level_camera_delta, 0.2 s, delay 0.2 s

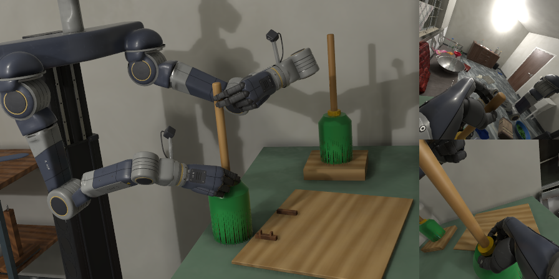R -13 522 1394, 45 50 74, 86 -2 -51, 30, tips 17 15 124, 15 78 125, 6 44 74, -10 40 66, -21 39 60. L -4 302 1396, -90 34 26, 28 0 96, 23, tips 15 -28 124, 23 -66 126, 5 -66 125, -10 -43 56, -22 -42 51. Base. Camera 1491, -3 28 96, 99 11 0

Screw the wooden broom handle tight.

R499519501499500504502t484499499i496505500m500500500r500499500l500500500 L501502502501440500506t500503500i501497500m501498500r500502507l501502504 B500500500
